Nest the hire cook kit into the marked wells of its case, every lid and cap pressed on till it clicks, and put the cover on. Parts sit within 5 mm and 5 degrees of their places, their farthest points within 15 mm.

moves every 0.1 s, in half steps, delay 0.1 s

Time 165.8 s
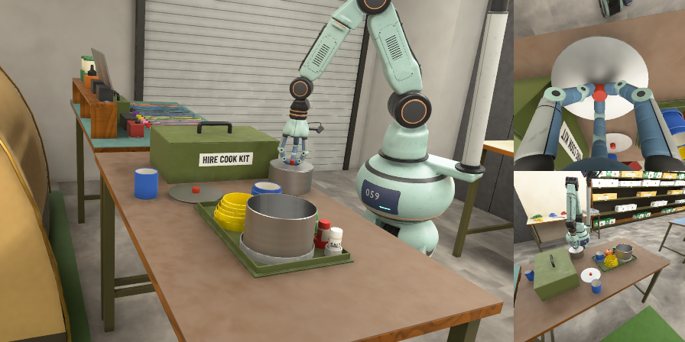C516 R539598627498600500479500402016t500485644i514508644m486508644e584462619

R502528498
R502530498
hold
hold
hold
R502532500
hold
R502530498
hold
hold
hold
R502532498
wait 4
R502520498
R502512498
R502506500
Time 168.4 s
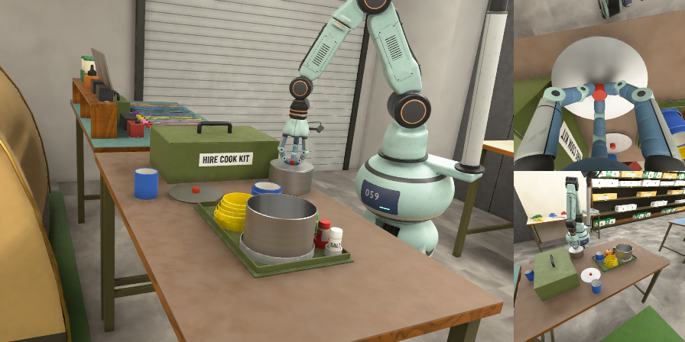C516 R539598626499600500479500402016t500484644i514508644m486508644e584462619

R500470498
R498446490
R498430476
R494432448500498500500
R490438425
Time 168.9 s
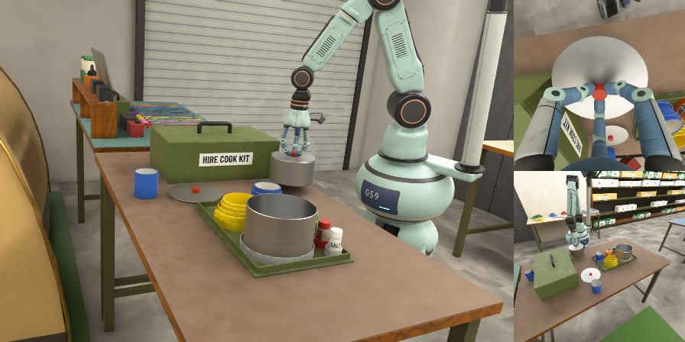C516 R539586622499600500479500402016t500484645i514508644m486508644e596456617

R489450409500498498500
R488458403500496500500
R488466401498496500500
R488470401498496500500
R487474399
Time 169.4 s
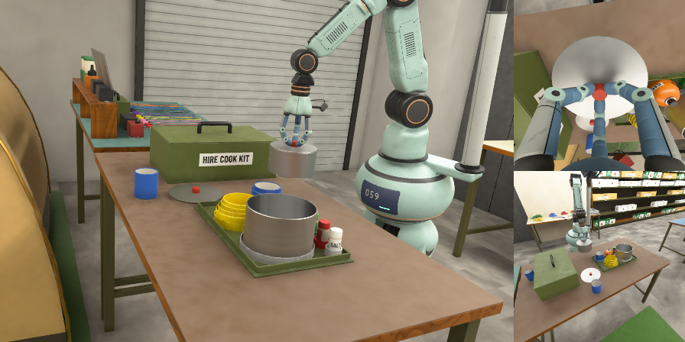C516 R536574596499600500482500402017t500484645i514508644m486508644e600456611

R487476399498498500500
R489476398498496500500
R489476398
R488476401498496498500
R487476397i467482473
